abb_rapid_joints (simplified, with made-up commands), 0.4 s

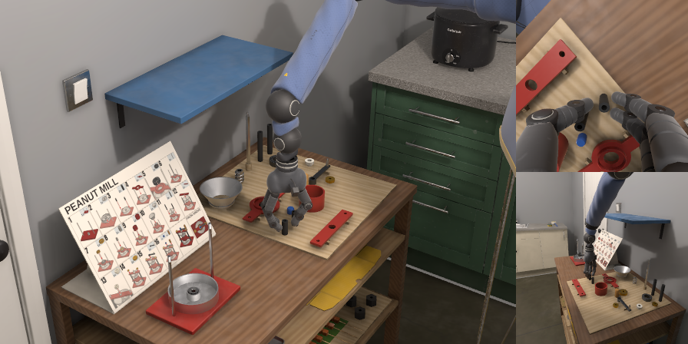R joints 85 45 -124 100 -53 -11 128, 677 -334 852, 1 0 -100, 97 25 1, 29, tips 0 -26 176, 15 25 178, -15 25 178. Torso joints 924. Base. Camera 678 1563 2129, 4 -86 -51, -100 -3 -1
MoveAbsJ [84.9,45.5,-124.2,100.3,-53.1,-10.6,128.1], v10, fine, tool0;
g_MoveTo 29.0;
Set_thumb [0.0,-26.4,176.1];
Set_index [15.2,25.2,177.8];
Set_middle [-15.2,25.2,178.3];
Set_torso [924.3];
Set_base [0.0,0.0,0.0];

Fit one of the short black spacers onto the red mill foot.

g_MoveTo 19.4;
Set_thumb [0.0,-22.4,177.1];
Set_index [15.2,19.9,178.1];
Set_middle [-15.2,19.2,178.3];
